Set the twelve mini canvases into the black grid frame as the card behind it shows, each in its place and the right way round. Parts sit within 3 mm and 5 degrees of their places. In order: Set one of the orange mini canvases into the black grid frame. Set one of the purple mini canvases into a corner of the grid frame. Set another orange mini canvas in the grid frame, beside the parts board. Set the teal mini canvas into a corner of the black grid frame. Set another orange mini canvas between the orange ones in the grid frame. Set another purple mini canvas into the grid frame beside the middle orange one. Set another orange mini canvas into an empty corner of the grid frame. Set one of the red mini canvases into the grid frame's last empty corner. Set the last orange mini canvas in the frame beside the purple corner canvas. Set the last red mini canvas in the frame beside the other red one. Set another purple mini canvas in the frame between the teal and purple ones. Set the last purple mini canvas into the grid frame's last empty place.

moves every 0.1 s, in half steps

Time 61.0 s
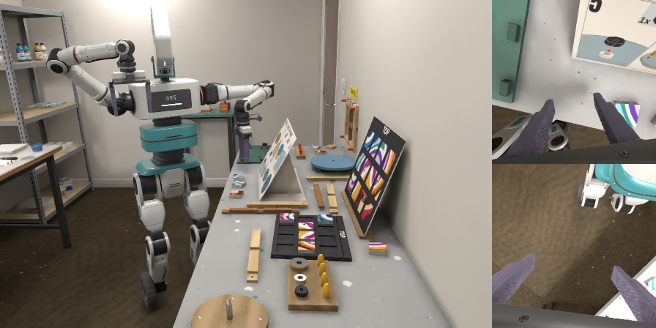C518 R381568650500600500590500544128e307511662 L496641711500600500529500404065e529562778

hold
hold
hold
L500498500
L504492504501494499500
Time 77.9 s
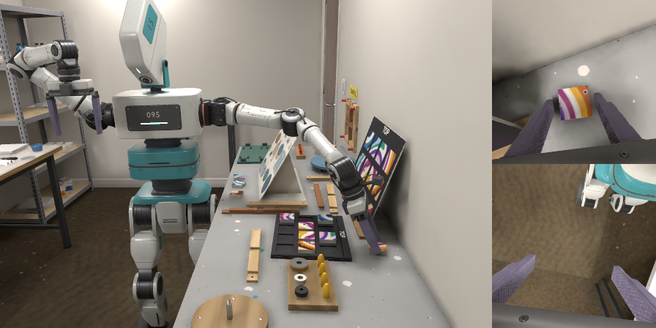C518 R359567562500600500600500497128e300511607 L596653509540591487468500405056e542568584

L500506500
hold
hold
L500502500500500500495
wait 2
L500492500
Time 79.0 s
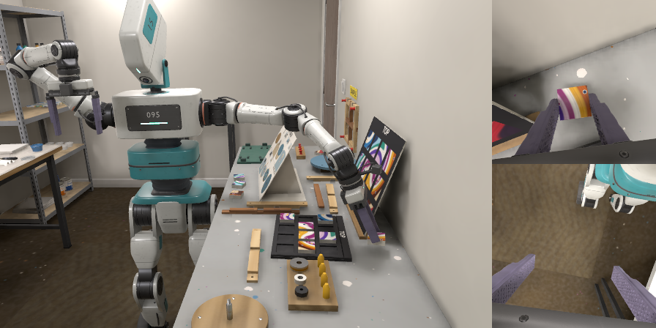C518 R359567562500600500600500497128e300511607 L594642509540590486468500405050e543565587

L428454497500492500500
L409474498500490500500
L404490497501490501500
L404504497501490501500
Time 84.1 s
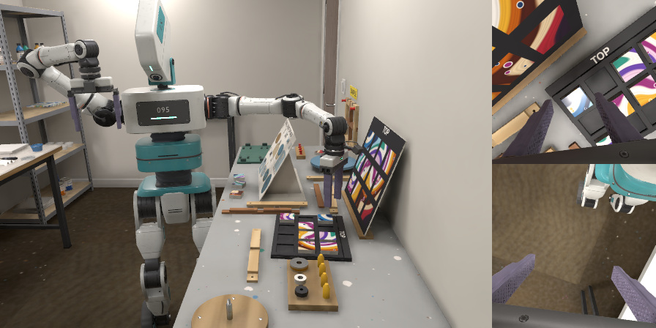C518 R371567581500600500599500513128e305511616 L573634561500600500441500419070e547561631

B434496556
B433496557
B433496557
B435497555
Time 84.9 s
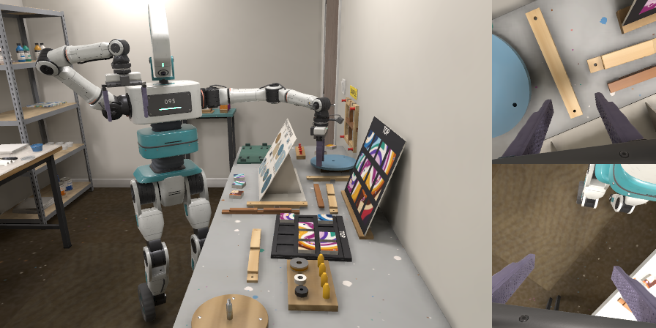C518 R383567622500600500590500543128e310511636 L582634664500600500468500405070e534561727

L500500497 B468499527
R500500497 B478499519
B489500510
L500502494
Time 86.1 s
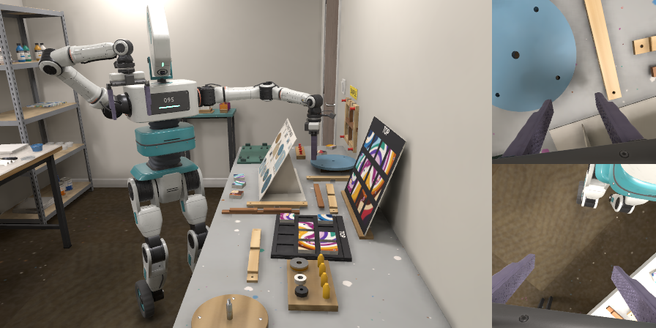C518 R384567632500600500587500549128e310511640 L580634690502600500480500402070e529561745

L516500548498474489500
L523500568499472487500
L529500592499470487500
L533498610499470487500
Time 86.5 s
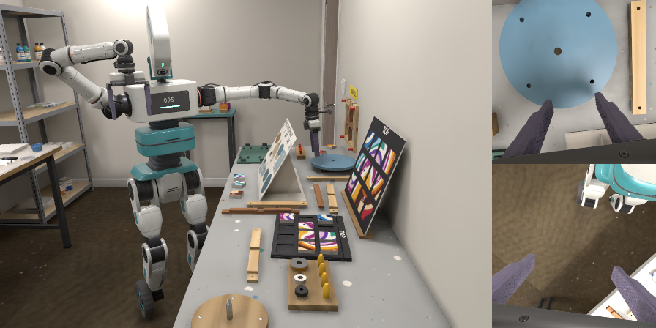C518 R384567632500600500587500549128e310511640 L586634707512599500502500400070e527562760

L536498618499470487500
L535500621502470487500
L535500621504470486500
L535500621504470486500
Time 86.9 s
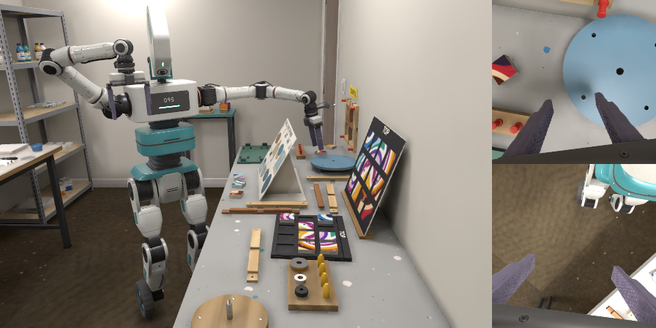C518 R384567633500600500587500549128e310511640 L594634733522597505524500403070e522564776

L537500623505470488500
L535502624505470488500
L534508620506470486500
L533516615508470488500
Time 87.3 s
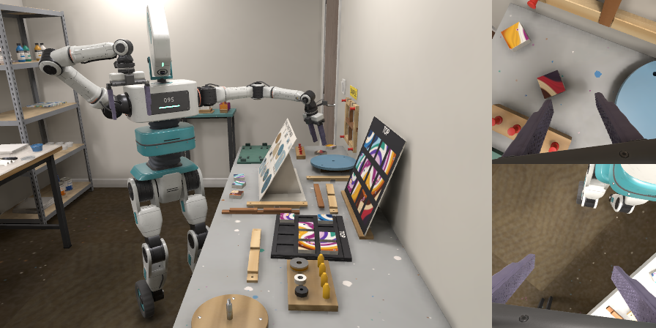C518 R384567633500600500587500549128e310511640 L601635759529595514545500411070e517565786

L526528592508470488500
L517538568508472488500
L511536536508476491500
L505526514506480492500
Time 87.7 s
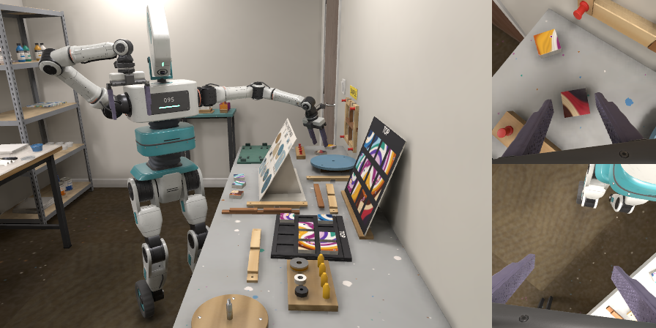C518 R384567633500600500587500549128e310511640 L605643772532591525562500422070e516565787

L501514501503488495500
hold
hold
hold
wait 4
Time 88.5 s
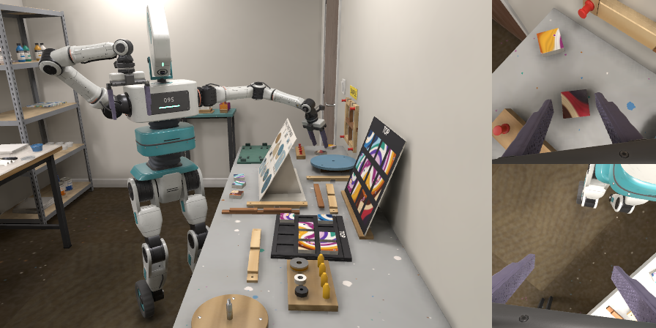C518 R384567633500600500587500549128e310511640 L605644772532591527565500424070e517565786

L501490499
L501480499503504500500
L504478502
L508484503500504500500
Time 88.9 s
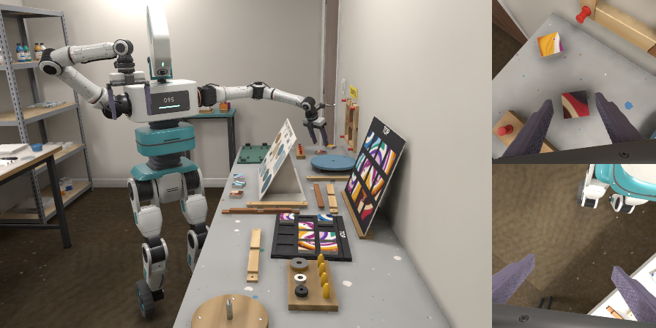C518 R384567633500600500587500549128e310511640 L605641772533590528564501423070e517565786

L508492503
hold
hold
L499500499
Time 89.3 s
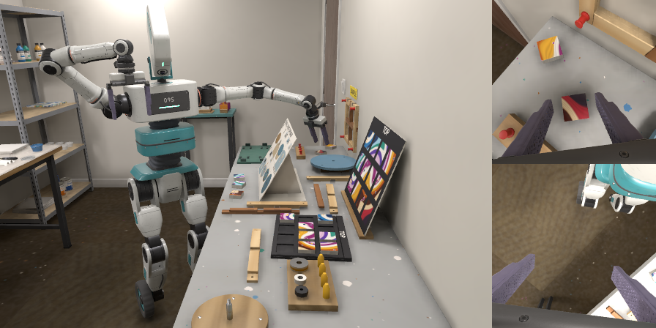C518 R384567633500600500587500549128e310511640 L606639773533590527563500422070e517565786

hold
B500500504
B500500509
B500500509
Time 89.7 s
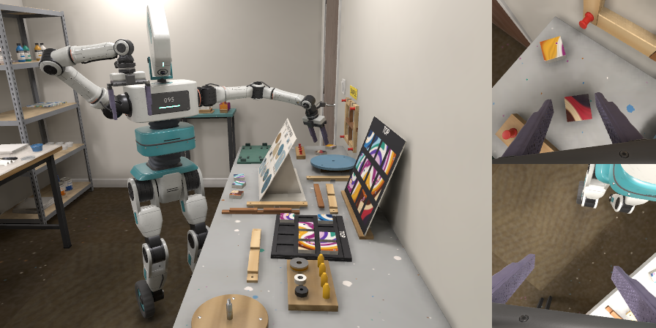C518 R385567632500600500586500550128e311511639 L606639775533590527564500423070e516565787

hold
hold
hold
L498500491
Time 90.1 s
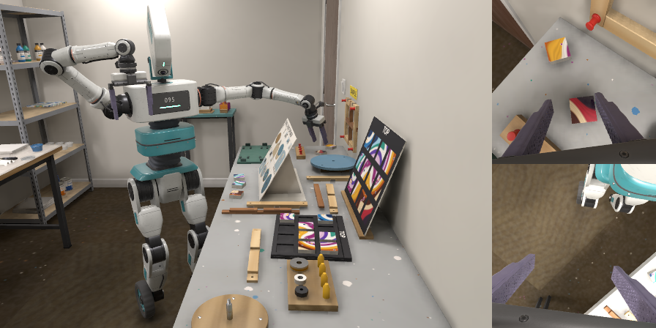C518 R386567632500600500586500551128e312511638 L605639777533590528564500423070e516565788

L498502483
L497506479
L497512479
L498518486500502500500
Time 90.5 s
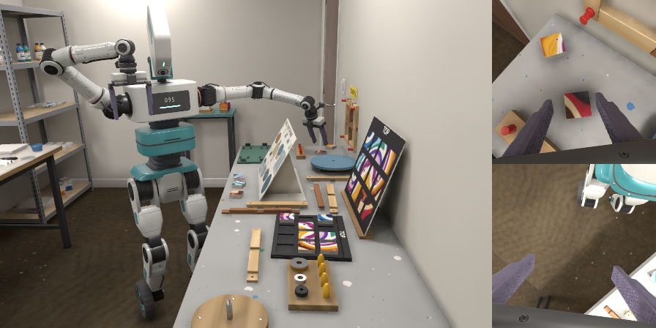C518 R386567632500600500586500551128e312511638 L605641773533590528564500423070e516565787

L499520496
L500514503
L500504503
hold
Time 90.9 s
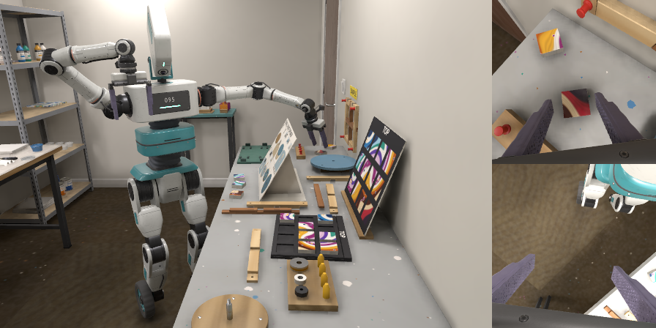C518 R386567632500600500586500551128e312511638 L604644772533590527564500423070e517565786

hold
hold
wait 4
L501514501
L503530500499500499500
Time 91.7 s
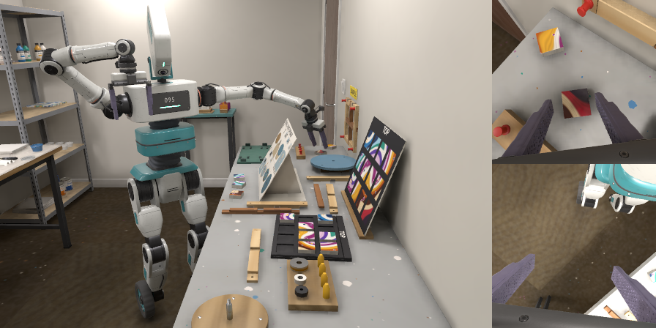C518 R386567632500600500586500551128e312511638 L605645772533590527564500423070e517565786

L501540499
L500540500500500500475
L501528499
L500516500
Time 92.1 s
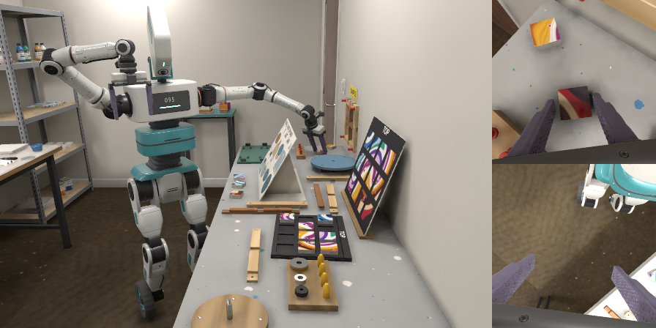C518 R386567632500600500586500551128e312511638 L605653772533590527564500423052e518565784

hold
L499504499
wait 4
L500494497
L500478497
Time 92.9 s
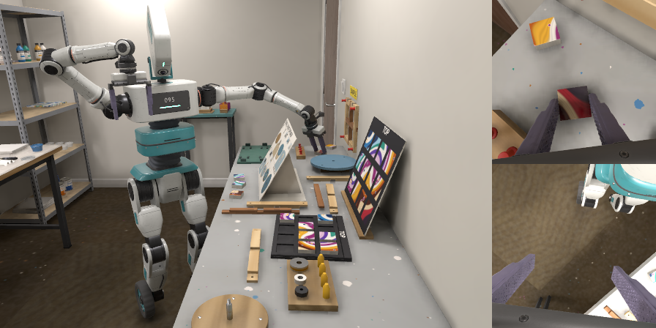C518 R386567632500600500586500551128e312511638 L605652772533590527564500423050e518565784

L499452501
R500500500 L497430503500502500500
L496408498500512500500
L492392491500526500500
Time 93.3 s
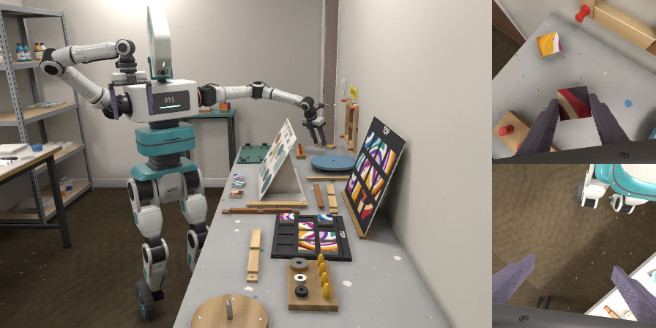C518 R386567632500600500586500551128e312511638 L604638772534590525560499420050e515564789

L481386485500538500500e466504543
L469390480500548500500e462512545
L452400470500554500500
L436414461501556501500
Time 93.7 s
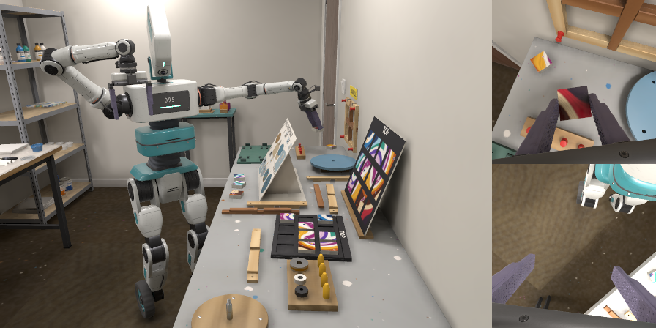C518 R386567632500600500586500551128e312511638 L598614767541590512531499405050e507566799

L416438451501554501500
L404460443501554501500
L396480443500556503500e451516538
L392494441500556503500e451522533
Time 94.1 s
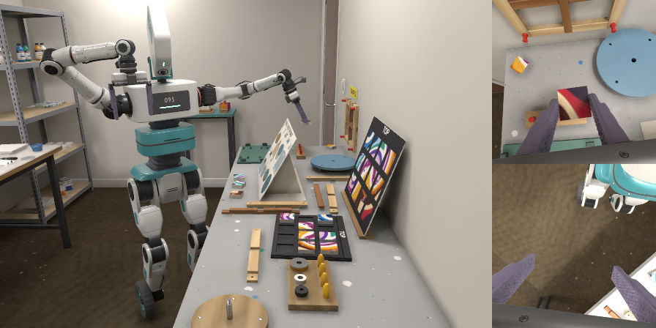C518 R386567632500600500586500551128e312511638 L578604756543590496490500400050e497568808

L390500440499556501500e453524528
L389504438500556503500e459522523
L388506437500554503500
L391502431498554504500
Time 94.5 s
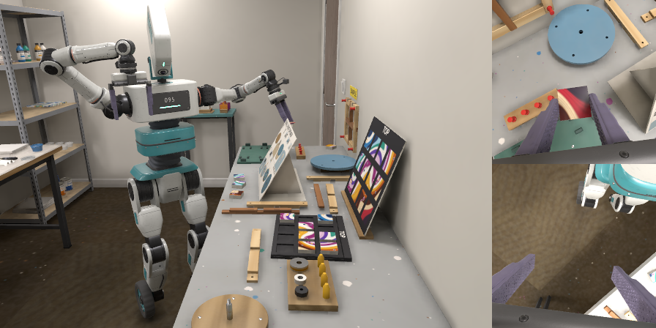C518 R386567632500600500586500551128e312511638 L557604745539590482456501410050e487572813

L397502423498556504500e494510500
L404502414500556503500e513510494
L414502403500556503500e535498482
L421502396500556503500e553492472
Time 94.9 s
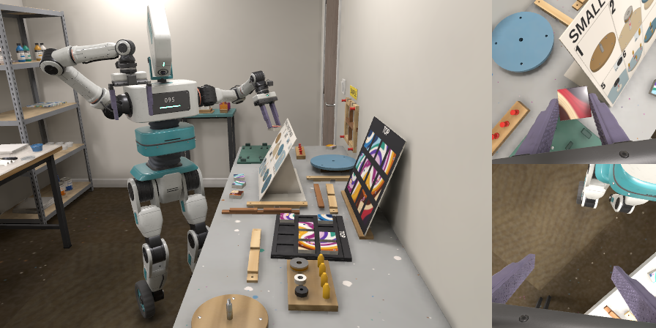C518 R386568632500600500586500551128e312511638 L534604726527590467421501439050e489573812

L428502392499556501500e563484460
L434502393499552501500e573478446
L441500392499536501500
L447500392499522501500
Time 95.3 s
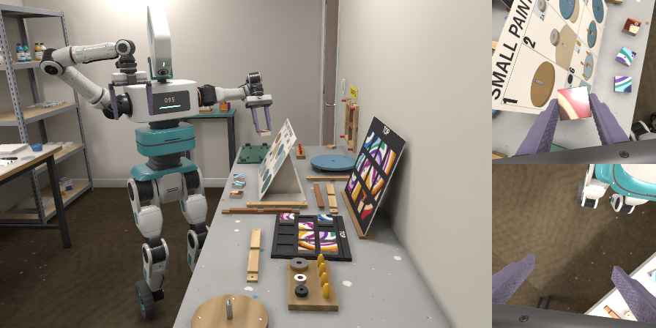C518 R386567632500600500586500551128e312511638 L520604703513591460404500470050e505568801

L451502391
L454506391
L458520393499500501500
L463538399
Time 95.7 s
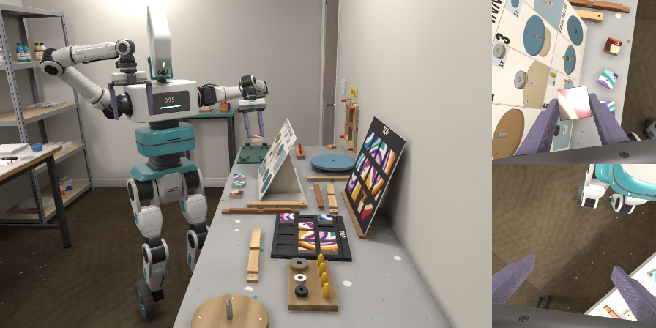C518 R386567632500600500586500551128e312511638 L510605682511591459403500475050e521562778

L469564417
L480584438e518500439
L488586462e511506464
L495576483e505514482
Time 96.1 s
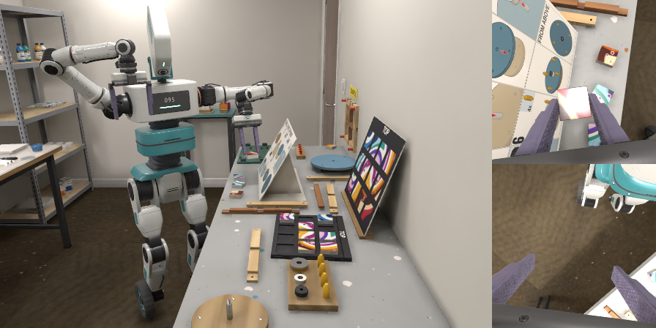C518 R386567632500600500586500551128e312511638 L504622665510591459403500475050e527561762

L500556497e502516496
L501534501
L501516501
hold
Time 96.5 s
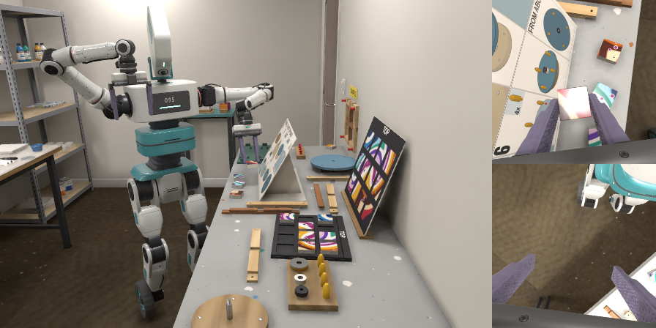C518 R386567632500600500586500551128e312511638 L504631664510590459403500475050e527564761

hold
hold
B503500497
B513500487
B527499472
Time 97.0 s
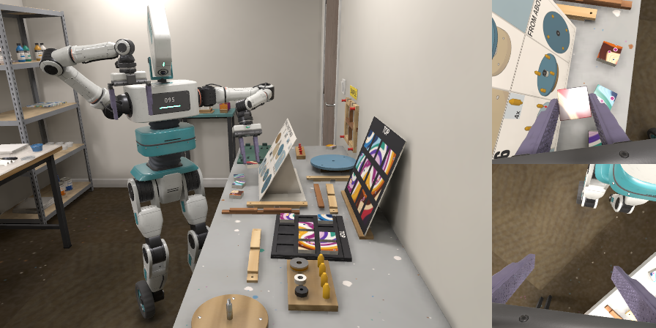C518 R386567632500600500586500550128e312511638 L504631663510590458403500475050e528564757

R500502494 L500502494 B541498458
B551498447
L499502496 B558497439
L499500499500502500500 B561497436
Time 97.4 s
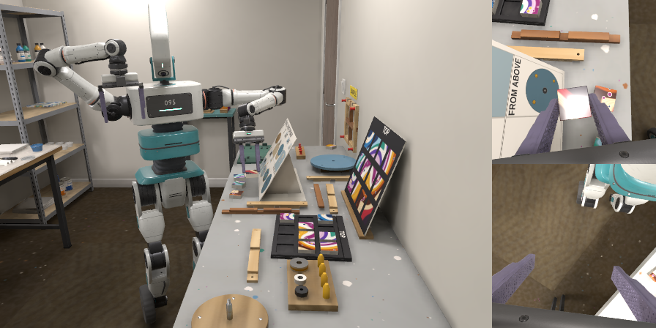C518 R382567617500600500592500538128e309511633 L503631631504590458401500489050e541564717

B560497437
R497500500 B555497441
B547497449
B537498461
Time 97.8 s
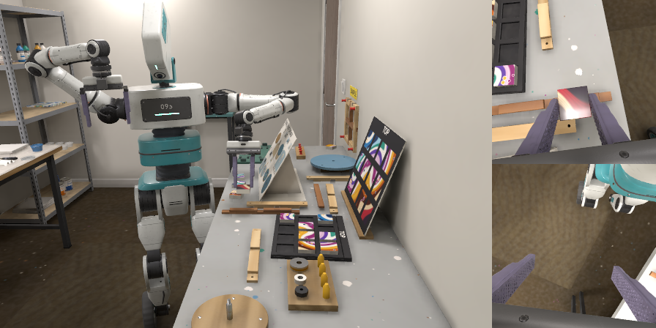C518 R373567598500600500598500520128e304511627 L494631589496591458400499508050e548564669

R500500503 B524499474
B510500488
R503498503 L502498506
hold
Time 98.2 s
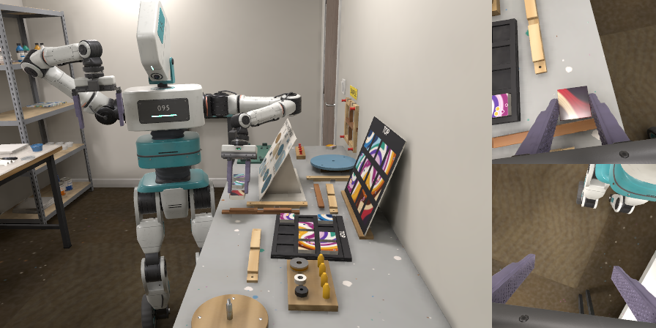C518 R368567591500600500599500514128e303511626 L489631575493591458401500515050e548564656

hold
hold
hold
L500500500500498500500
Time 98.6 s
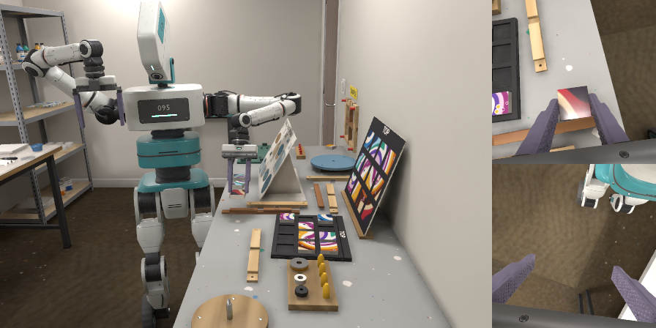C518 R369567592500600500599500514128e303511626 L490631576493590458401500515050e548564657

hold
R500500500
hold
L500500500
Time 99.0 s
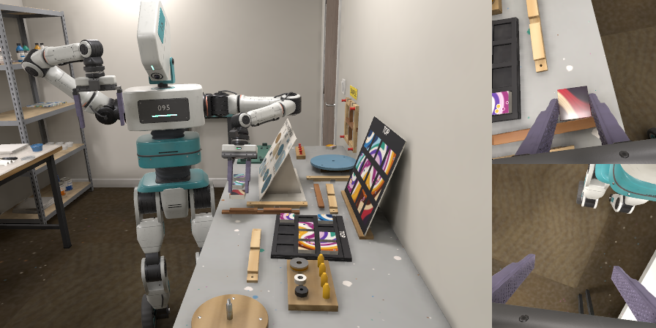C518 R369567592500600500599500514128e303511626 L490631576494590458401500514050e548564656

L506500492
L511500479
L521500460
L533500441
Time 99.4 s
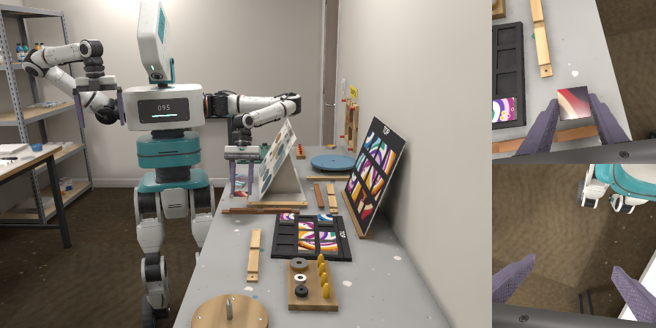C518 R369567592500600500599500514128e303511626 L493631569494591458401499514050e548564655

L544500426
L552500414
L554498407
L554498407e485496450
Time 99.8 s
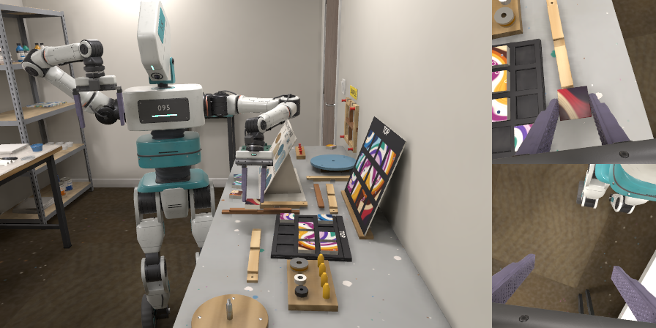C518 R369567592500600500599500514128e303511626 L503631553493591459401499514050e545564646

L554500407e479496446
L555500405e475498442
L554502407
L555508408497500497500
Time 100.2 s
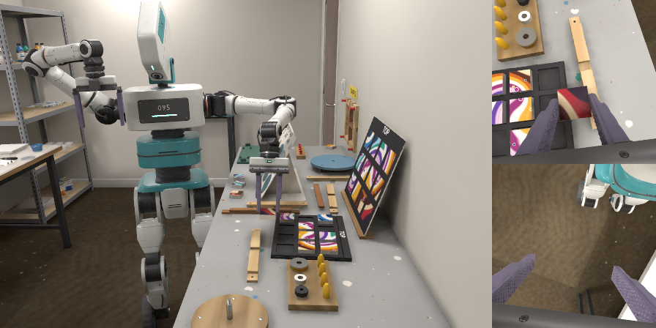C518 R369567592500600500599500514128e303511626 L515631530493591459401499514050e540564633

L552522411
L549536416
L536550436
L525560459499500499500
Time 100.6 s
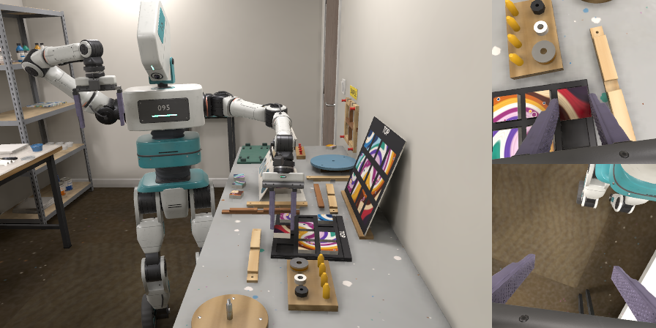C518 R369567592500600500599500514128e303511626 L524640515493591458401499515050e529569619

L512552481
L505534493
L501516499
hold
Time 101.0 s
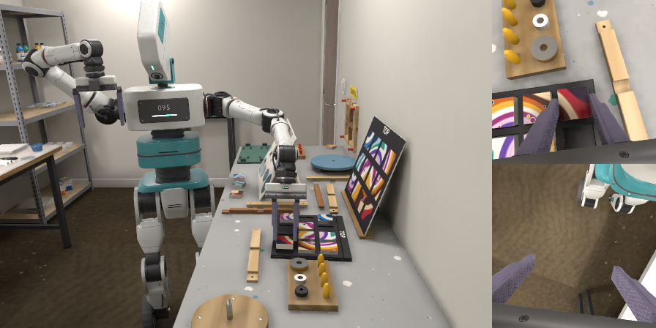C518 R369567592500600500599500514128e303511626 L525647513494590458401500515050e525574616

hold
hold
L500504500
L501510499
L499516499
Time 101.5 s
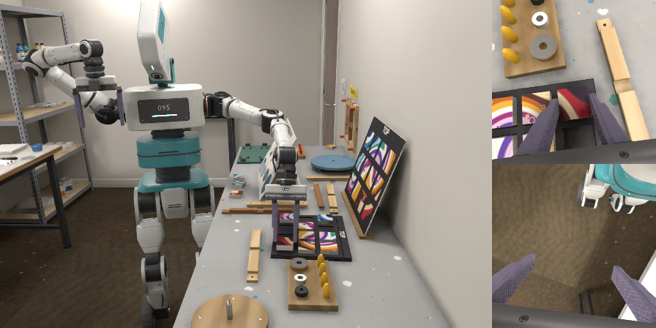C518 R369567592500600500599500514128e303511626 L526648513494591458401500515050e525574616

L499518499500500500510
L500512500500500500505
L500506500
L500502500
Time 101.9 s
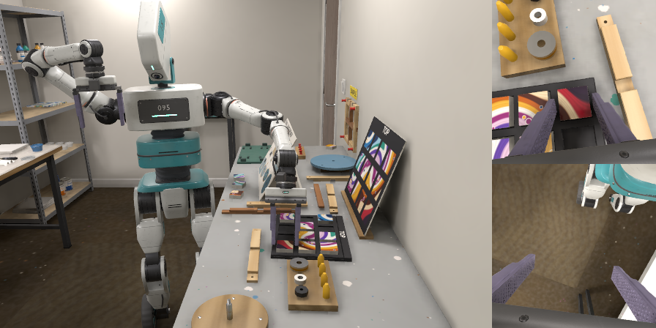C518 R369567592500600500599500514128e303511626 L526650513493591458401500515060e524575615

L500502500
hold
hold
hold
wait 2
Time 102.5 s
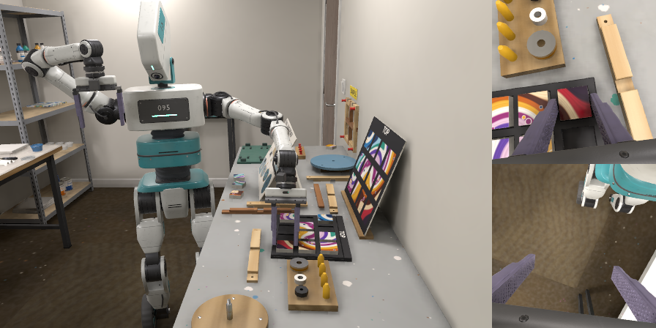C518 R369567592500600500599500514128e303511626 L526651513494591458401500515055e524576615

L500490500
L500476503
L495458512
L488450529501498499515
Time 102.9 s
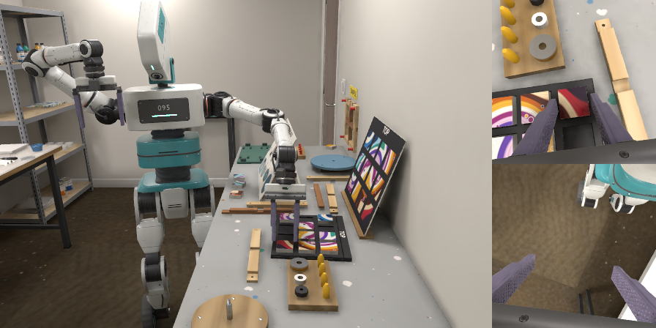C518 R369567592500600500599500514128e303511626 L525646514494590458401500515055e527573617

L478460557501492499500
L468476579500482500500
L462490596500476500500
L459496604501472501500
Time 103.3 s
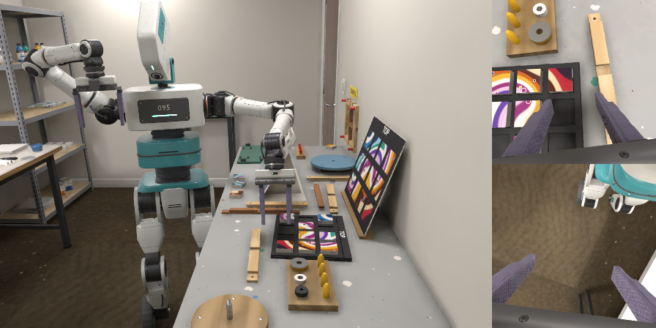C518 R369567592500600500599500514128e303511626 L520640527499590457400501505070e538567631

L457498608501468501500
L457500608501468501500e527486554
L457502608501468501500
L457502608501468501500
